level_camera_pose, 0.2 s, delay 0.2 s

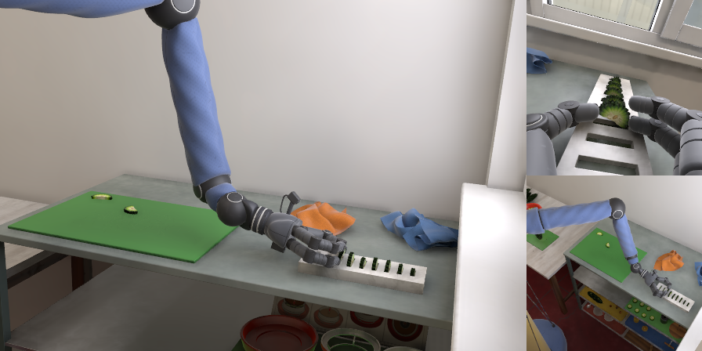R 193 472 1170, 92 22 -33, -30 -16 -94, 38, tips 0 -31 159, 15 28 160, -15 31 160. Base. Camera 515, 1 26 97, 100 -5 0
R548618542592522467470484406038t500500500i500500500m500500500 B500500500

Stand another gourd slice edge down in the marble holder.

R547619543592522467470484406035t500502500m500497500
